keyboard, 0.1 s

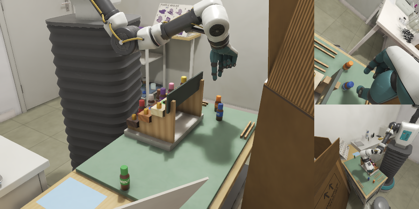R 213 316 896, 0 100 1, 56 0 83, 16, tips 15 25 124, 15 69 126, 6 43 74, -10 40 66, -21 39 59. Base. Camera 513, 0 43 90, 100 0 0

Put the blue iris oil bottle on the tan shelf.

> d5 f20 w1 x1
